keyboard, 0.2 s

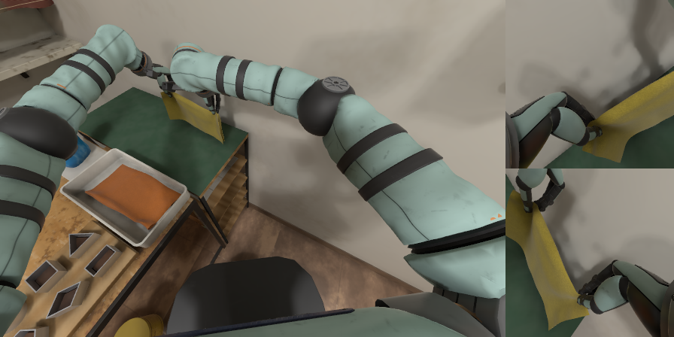R -120 359 474, 0 100 0, 21 0 98, 0, tips 14 31 104, 19 39 105, 4 37 105. L -287 360 563, 0 100 0, -34 0 -94, 0, tips 14 -30 104, 16 -43 105, 6 -38 106. Base. Camera 497, 1 83 55, 100 -2 0

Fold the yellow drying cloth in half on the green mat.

-
